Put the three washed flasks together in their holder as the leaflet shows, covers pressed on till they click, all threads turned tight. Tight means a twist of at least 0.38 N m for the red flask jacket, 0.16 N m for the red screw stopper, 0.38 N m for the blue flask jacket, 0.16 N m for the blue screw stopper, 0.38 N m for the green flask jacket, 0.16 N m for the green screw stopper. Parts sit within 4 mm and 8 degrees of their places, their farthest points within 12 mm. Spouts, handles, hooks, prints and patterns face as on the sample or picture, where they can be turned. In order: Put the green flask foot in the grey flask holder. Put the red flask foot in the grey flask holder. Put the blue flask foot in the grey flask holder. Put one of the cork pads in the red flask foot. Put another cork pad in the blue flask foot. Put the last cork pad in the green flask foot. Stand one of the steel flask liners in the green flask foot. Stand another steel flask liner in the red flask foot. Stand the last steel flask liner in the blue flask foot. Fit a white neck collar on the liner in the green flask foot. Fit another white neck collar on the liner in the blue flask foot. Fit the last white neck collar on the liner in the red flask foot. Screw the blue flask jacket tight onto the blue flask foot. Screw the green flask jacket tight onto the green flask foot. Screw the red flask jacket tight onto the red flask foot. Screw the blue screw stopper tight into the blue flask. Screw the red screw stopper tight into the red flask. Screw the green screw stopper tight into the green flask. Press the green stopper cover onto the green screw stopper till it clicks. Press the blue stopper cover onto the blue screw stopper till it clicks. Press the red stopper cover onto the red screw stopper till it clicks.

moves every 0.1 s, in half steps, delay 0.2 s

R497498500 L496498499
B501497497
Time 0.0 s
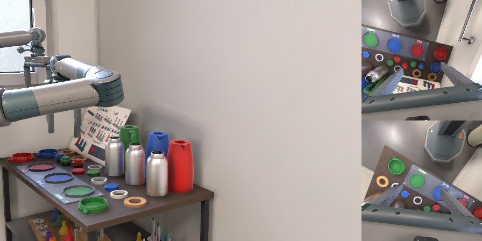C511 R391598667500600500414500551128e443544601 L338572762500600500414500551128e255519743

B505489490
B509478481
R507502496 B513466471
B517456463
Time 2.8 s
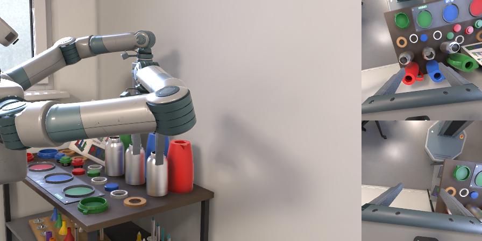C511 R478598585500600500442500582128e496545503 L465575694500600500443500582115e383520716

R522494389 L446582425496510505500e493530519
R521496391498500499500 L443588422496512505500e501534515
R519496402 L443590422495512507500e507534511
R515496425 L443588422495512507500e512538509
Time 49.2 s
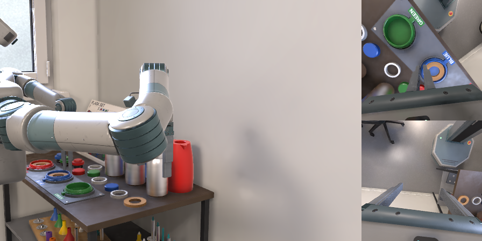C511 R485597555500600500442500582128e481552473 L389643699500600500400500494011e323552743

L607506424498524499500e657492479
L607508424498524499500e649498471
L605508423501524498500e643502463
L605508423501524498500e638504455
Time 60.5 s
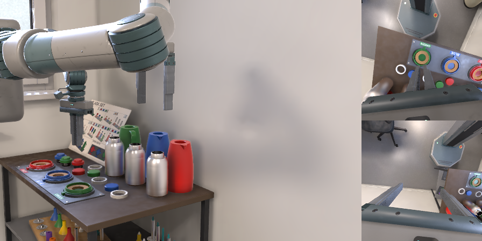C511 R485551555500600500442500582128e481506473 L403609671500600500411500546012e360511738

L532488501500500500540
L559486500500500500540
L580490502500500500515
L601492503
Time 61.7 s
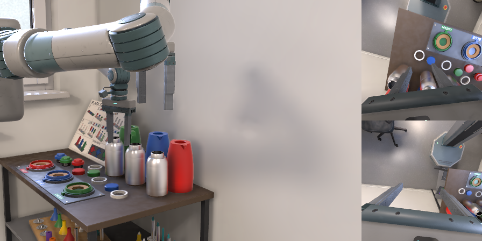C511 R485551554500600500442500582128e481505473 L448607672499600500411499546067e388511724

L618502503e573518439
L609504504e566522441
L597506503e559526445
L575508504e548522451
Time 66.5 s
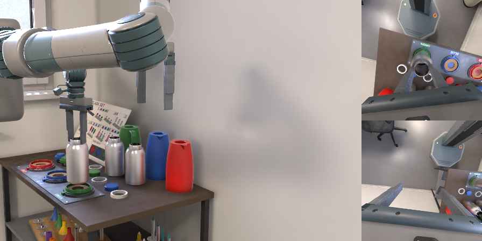C511 R485551555500600500442500582128e481505473 L403606671500600500412501547051e358510738

hold
L498504499
L498516499
L498526499e510512497
L497528501e510516495
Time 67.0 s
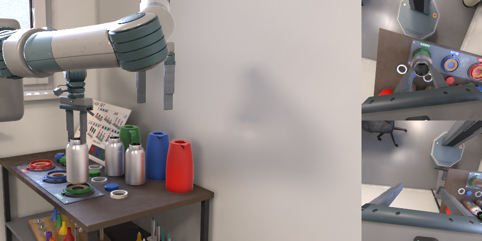C511 R484551555500600500442500582128e481505473 L403606671500600500412501548051e359510738

L497524501
L498518499
L496514499
hold
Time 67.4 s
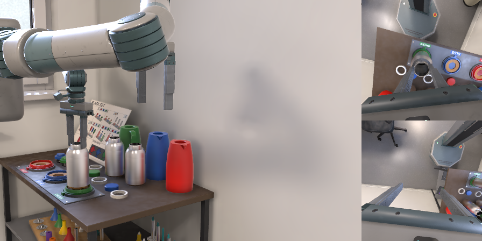C511 R485550555500600500442500582128e481505473 L403611671500600500412500548051e360513738

hold
hold
L497498501502500501517
hold
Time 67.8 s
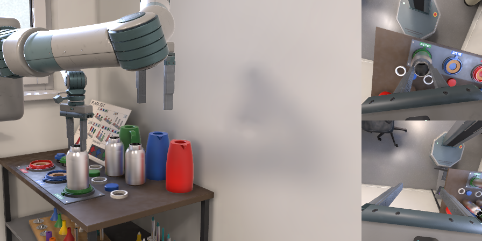C511 R484551555500600500442500582128e481505473 L403613671500600499412501548051e360514738

hold
hold
L498498499
L499482502
L501466509
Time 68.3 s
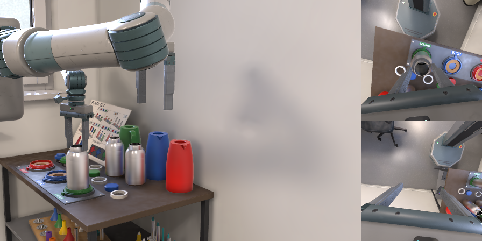C511 R484551555500600500442500582128e481505473 L403613671500600500412500548068e360514738

L513460535
L523468564
L538480593
L545492610e448480513
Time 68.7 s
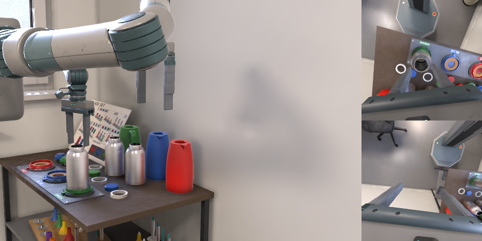C511 R485551554500600500442500582128e481505473 L405607676500600500412500548068e356509739

L548498620e459488508
L549502622e470492506
L551500623
L549502622
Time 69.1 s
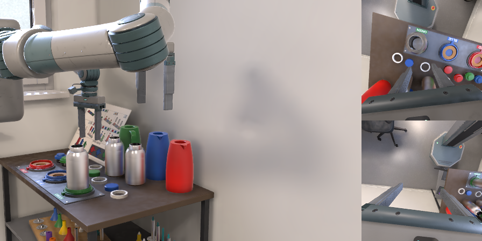C511 R484551555500600500442500582128e481506473 L413607696500600500412500548068e348507740

L549504622
L548506620
L547508611e516510497
L541510598e523510496
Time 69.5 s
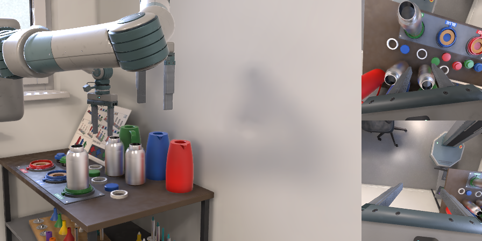C511 R484551555500600500442500582128e481505473 L423607718499600499412500548068e347508741

L532510576e523512496
L521510554e518510496
L510506531
hold
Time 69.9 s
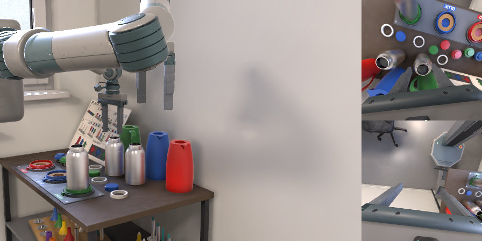C511 R484551555500600500442500582128e481506473 L429610732500600500412500548068e350510740

L499498502
hold
hold
hold
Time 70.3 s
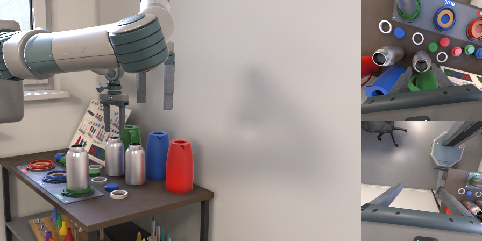C511 R484550555500600500442500582128e481506473 L430610734500600500412500548068e351510740

hold
L499500497
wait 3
L498510499
L496522499
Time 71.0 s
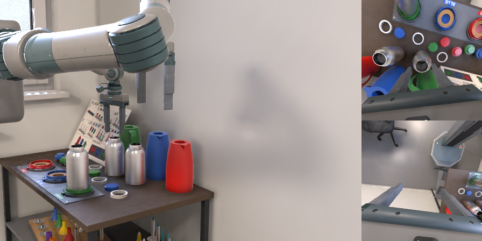C511 R484551555500600500442500582128e481506473 L430610734500600500412500548068e351510740

L496534499
L498536499
L498532499
L498524499
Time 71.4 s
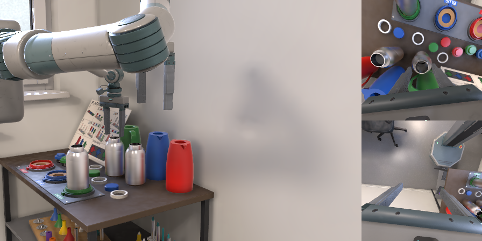C511 R484551555500600500442500582128e481506473 L430614734500600500412500548068e352513740

hold
hold
L498500499
hold
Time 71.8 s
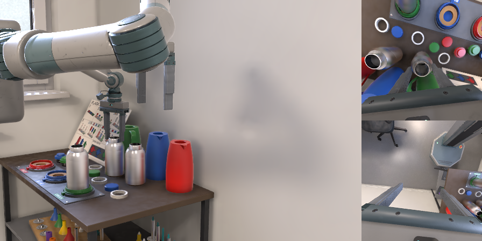C511 R484551555500600500442500582128e481506473 L430618734500600500412500548068e352515740

hold
L498498499500500500460
L498498499500500500460
L498498499498500499460
L498498499500500500490
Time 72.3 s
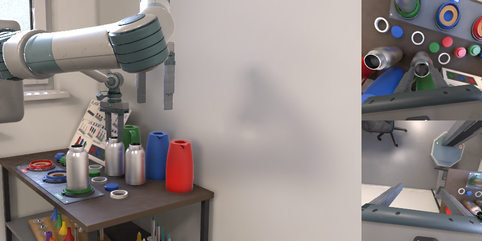C511 R484551555500600500442500582128e481506473 L430619734500600500412500548051e352515740

L496488499500500500490
L496470501500500500490
L484446503
L464428506e457460508
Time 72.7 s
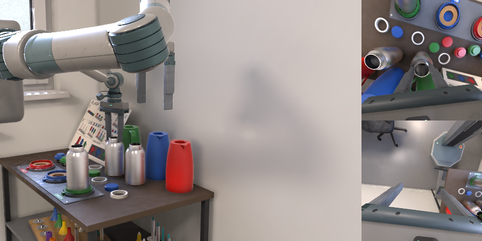C511 R484551555500600500442500582128e481506473 L429617734500600500412500548051e352514740

L432422511e428458512
L400432517e395462513
L377450521
L366466523
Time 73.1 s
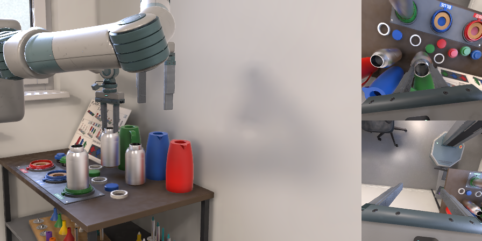C511 R485550555500600500442500582128e481505473 L420605735500600500412500548051e340508742

L363478524
L361486524
L362492522
L362492522
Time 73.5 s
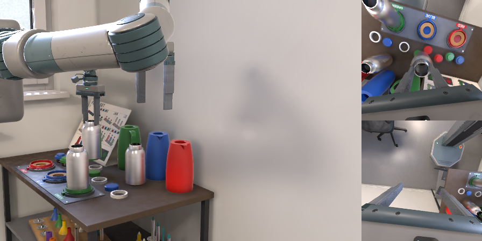C511 R484550555500600500442500582128e481506473 L397601740500600500412500548051e315508742

L362494522
L362494522
L362498522
L361500524
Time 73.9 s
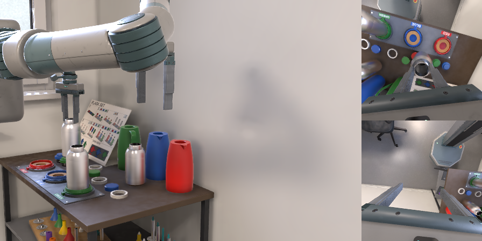C511 R484550555500600500442500582128e481506473 L373600744500600500412500548051e290512737

L368506522
L380512520
L405522514
L435528508
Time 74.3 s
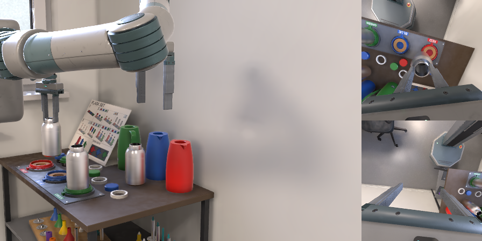C511 R484550555500600500442500582128e481506473 L350601748500600500412501548051e269519726

L462524505
L482514502
hold
hold
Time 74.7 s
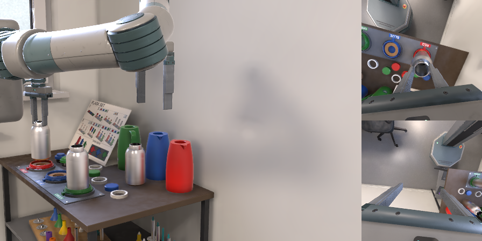C511 R484550555500600500442500582128e481506473 L341606750500600500412500548051e263521722

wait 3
L501496498
L501496496
hold
hold
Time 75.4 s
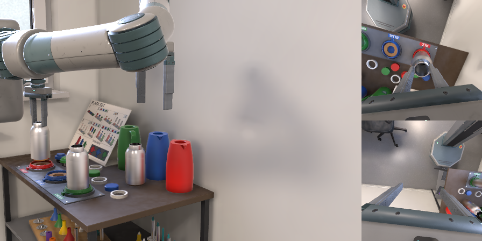C511 R484550555500600500442500582128e481506473 L341606750500600500412500548051e263521722

hold
L499508497
L497520497
L497526497
L499524497
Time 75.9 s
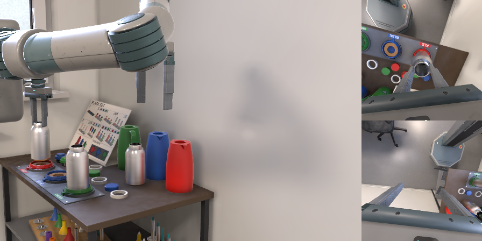C511 R484550555500600500442500582128e481506473 L341607750500600500412500548051e263521722

L499520497
L499516497
hold
L499502497
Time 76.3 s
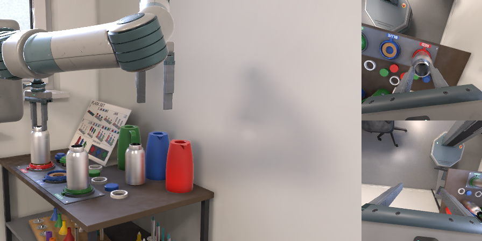C511 R484550555500600500442500582128e481506473 L341612750500600500412500548051e264520723

hold
hold
L499498497501500498517
hold
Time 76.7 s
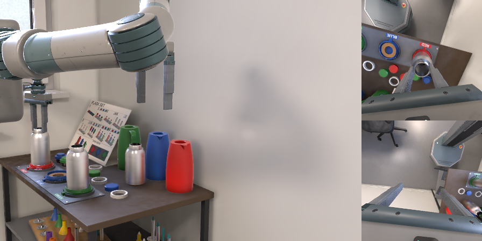C511 R484550555500600500442500582128e481506473 L341613749500600500412500548051e264520723

hold
hold
L500488500
L501472498
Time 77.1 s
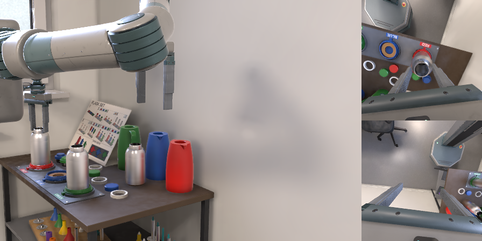C511 R484550555500600500442500582128e481506473 L341613749501600500412501548068e263520722

L514454492
L536444483
L567448473
L595462462
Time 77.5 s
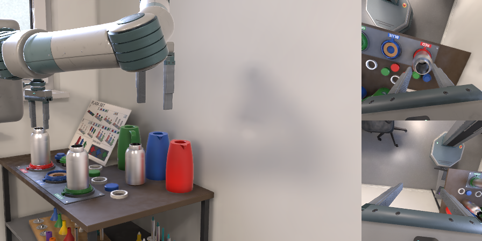C511 R484550555500600500442500582128e481506473 L343607748501600500412501548068e264520723

Re499500502 L615480455e601466561
L622492453
L622498453
L620502450
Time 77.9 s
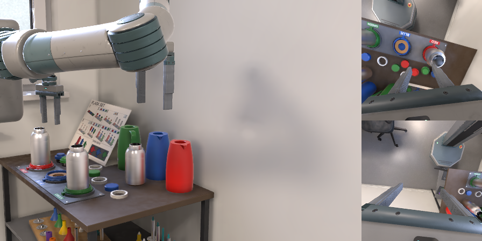C511 R484550555500600500442500582128e481506473 L362602742500600500412500548068e279515732

L621504448
L621506448e640472536
L623506449
L622506451
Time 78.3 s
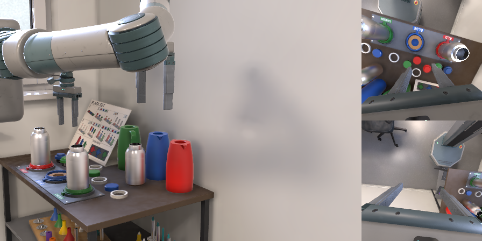C511 R484550555500600500442500582128e481506473 L383603733500600500412500548068e302510740

L622506451
L620506450
L620506450e643492495
L622506451
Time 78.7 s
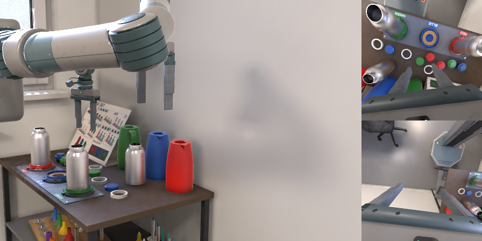C511 R484551555500600500442500582128e481505473 L405605725500600500412500548068e327507743

L622506453
L622506451
L622506451
L620508450e627510461
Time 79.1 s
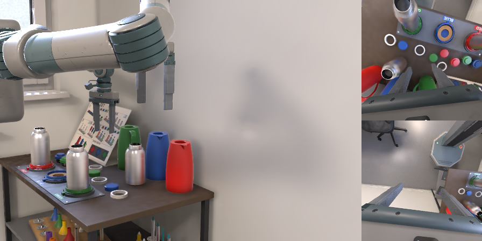C511 R484551555500600500442500582128e481506473 L426606717500600500412500548068e350507740

L615508455
L604510459
L585512465
L565512475
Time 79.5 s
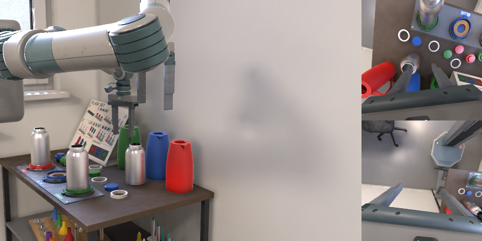C511 R485551555500600500442500582128e481506473 L447608709500600500412500548068e371509733

L540510483
hold
hold
hold
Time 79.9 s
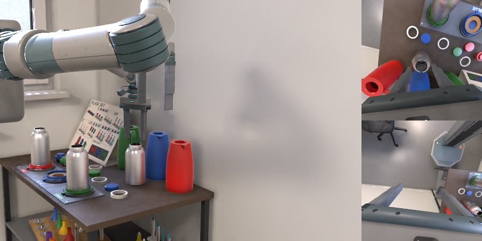C511 R485551554500600500442500582128e481506473 L456610705500600500412500548068e380512729

hold
hold
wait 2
L495500502
hold
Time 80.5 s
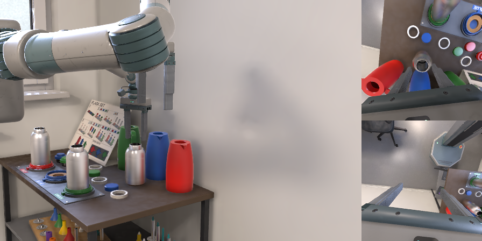C511 R485551554500600500442500582128e481506473 L457610705501600500412500548068e380512729

hold
L497498501
L497498501
hold
L497500501
L496510501
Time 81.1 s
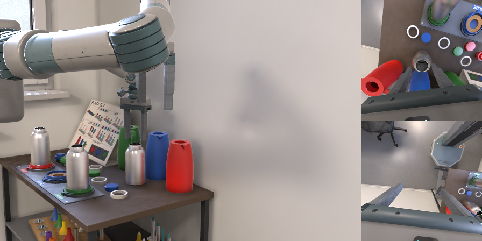C511 R485551555500600500442500582128e481506473 L456610705501600500412500548068e380512729

L496522501500498500500
L496534501e513520494
L496538501e514518492
L498532499500500500500e513518494
L498524499
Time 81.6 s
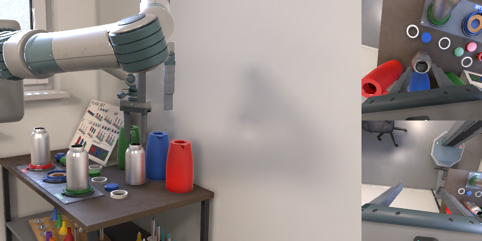C511 R485550555500600500442500582128e481505473 L456614705500600500412500547068e381514729

L497512501
hold
L496500501
hold
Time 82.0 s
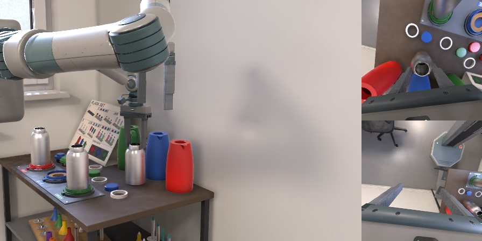C511 R485551555500600500442500582128e481506473 L456618705500600500412500548068e381516728

hold
L497498501500500500460
L497498501500500500460
L497498501500500500460
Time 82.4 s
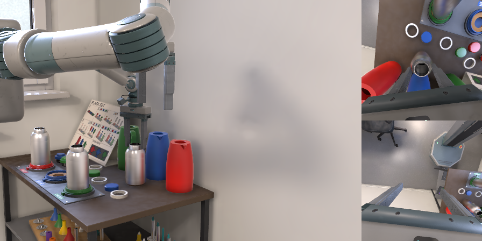C511 R485551555500600500442500582128e481506473 L456619705500600500412500548066e381516728

L498498499500500500490
L496496501500500500490
L494482500500500500490
L489466500
L468450501
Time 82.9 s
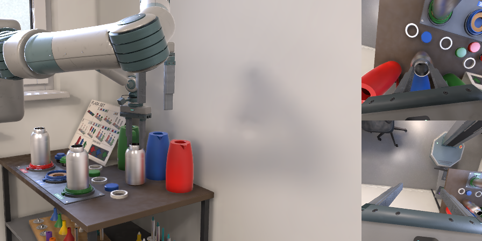C511 R485551555500600500442500582128e481506473 L456618705500600500412500548050e381516728

L439446503
L411452506
L388464508e409468539
L378474508e403474537
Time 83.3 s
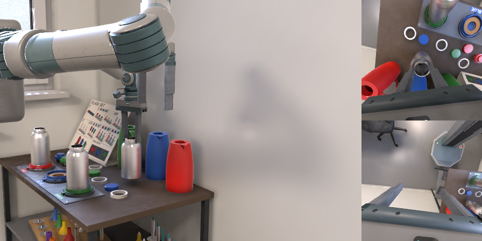C511 R485551554500600500442500582128e481506473 L448610706500600500412500548050e373511733

L374482507e398482535
L374486507e395490530
L374490507e388494527
L372492506e388498521
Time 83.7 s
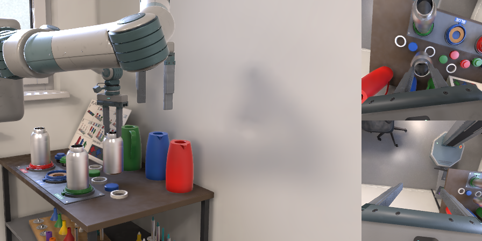C511 R484550555500600500442500582128e481505473 L427607707501600500412500548050e354507739

L374492507e383500517
L374492507e381502512
L374492507e379506505
L374494507e370510499
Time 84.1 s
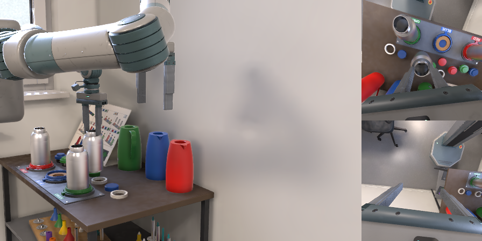C511 R484550555500600500442500582128e481506473 L405606709501600500412500548050e333506742

L375494505e371514491
L385496505
L399498503
L420502503e409534482
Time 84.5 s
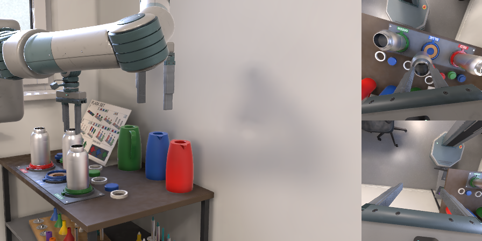C511 R484550555500600500442500582128e481506473 L383605710501600500412500548050e309509741

L442506502e433530484
L468504501e465516491
hold
L496498499
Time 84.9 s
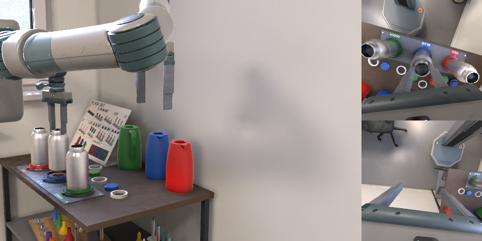C511 R484550555500600500442500582128e481506473 L372606711500600500412500548050e296513738

hold
hold
hold
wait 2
L499496497
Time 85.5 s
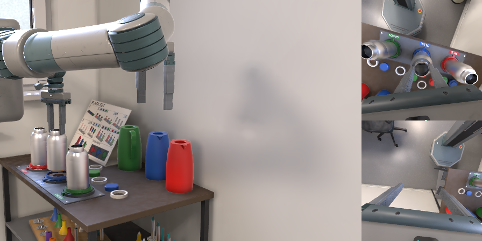C511 R484550555500600500442500582128e481505473 L372606711500600500412500548050e295513738

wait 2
L499510497
L499522497
L498528499
L500526500
L498522499
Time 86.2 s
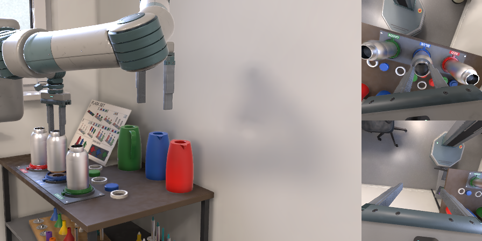C511 R484550555500600500442500582128e481505473 L372609711500600500412500548050e296514739

L498516499
L498508499
hold
hold
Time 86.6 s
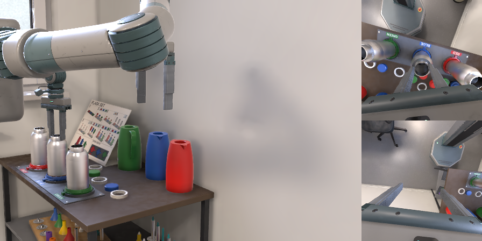C511 R484550555500600500442500582128e481505473 L372613711500600500412500547050e297515739

hold
L499500497500502500531
hold
hold
L498498499
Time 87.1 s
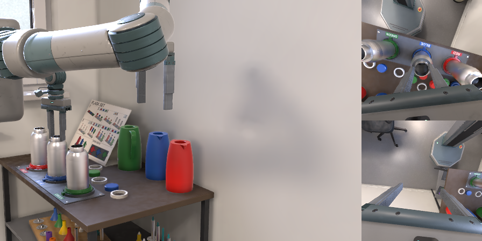C511 R484550555500600500442500582128e481505473 L372613711500600500412500548074e298515739

L498496499
L498480499
L501462498500502500500
L512440490500508500500
